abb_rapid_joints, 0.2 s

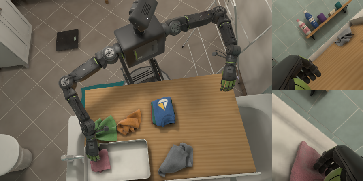R joints 75 84 -84 91 54 -40 46, 525 -549 891, 21 -8 -98, 92 -34 22, 33, tips 15 23 124, 21 71 125, 4 71 125, -12 71 122, -28 73 109. L joints 43 83 -39 106 113 -36 -30, 498 328 985, 34 -27 -90, -72 54 -44, 45, tips 15 -17 124, 21 -77 125, 4 -77 125, -12 -77 122, -27 -79 110. Torso joints 360. Base. Camera 805 -252 2248, -38 6 -92, 41 90 -11
T_ROB_R: MoveAbsJ [75.2,83.6,-84.3,91.2,54.5,-39.8,45.9], vmax, fine, tool0;
T_ROB_R: g_MoveTo 32.6;
T_ROB_R: Set_thumb [14.9,23.1,124.3];
T_ROB_R: Set_index [21.0,70.7,125.2];
T_ROB_R: Set_middle [4.1,70.8,125.1];
T_ROB_R: Set_ring [-12.4,70.9,121.9];
T_ROB_R: Set_little [-27.8,73.0,109.3];
T_ROB_L: MoveAbsJ [42.9,83.5,-39.5,106.3,112.8,-35.9,-29.5], vmax, fine, tool0;
T_ROB_L: g_MoveTo 45.4;
T_ROB_L: Set_thumb [15.1,-16.7,124.4];
T_ROB_L: Set_index [20.8,-76.9,125.4];
T_ROB_L: Set_middle [3.8,-77.2,124.9];
T_ROB_L: Set_ring [-12.5,-77.2,121.8];
T_ROB_L: Set_little [-27.2,-79.5,109.5];
Set_torso [359.9];
Set_base [0.0,0.0,0.0];

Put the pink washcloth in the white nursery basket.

T_ROB_R: MoveAbsJ [75.5,83.4,-84.0,90.7,55.0,-40.1,45.2], vmax, fine, tool0;
T_ROB_R: g_MoveTo 32.9;
T_ROB_R: Set_thumb [14.7,23.0,124.3];
T_ROB_R: Set_index [21.0,71.1,124.6];
T_ROB_R: Set_middle [4.1,70.7,125.1];
T_ROB_R: Set_ring [-12.4,71.1,122.0];
T_ROB_R: Set_little [-27.8,73.2,109.3];
T_ROB_L: g_MoveTo 45.3;
T_ROB_L: Set_thumb [15.1,-16.8,124.4];
T_ROB_L: Set_index [20.8,-77.6,125.7];
T_ROB_L: Set_middle [4.4,-76.6,124.5];
T_ROB_L: Set_ring [-12.8,-77.8,121.2];
T_ROB_L: Set_little [-27.1,-79.5,109.5];
